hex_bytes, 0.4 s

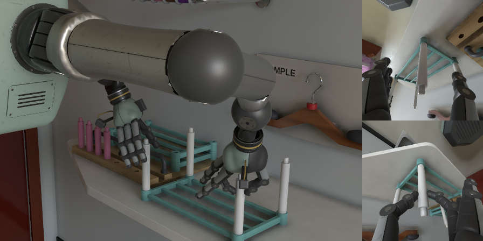R 138 455 1073, 0 89 46, -100 -2 5, 14, tips 0 -16 144, 23 89 140, 0 15 146, -23 82 144. L -87 453 1320, 43 89 -14, 30 1 95, 126, tips 0 74 146, 23 -74 146, 0 -73 147, -23 -74 146. Base. Camera 593, 0 27 96, 100 -2 0

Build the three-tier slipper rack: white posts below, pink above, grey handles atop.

7F27FA7F1800800800DEA8006D98828008008008009B88E880080080087E9A04F77E68848C31098007967FE80087B80280086E80380087B802800800800
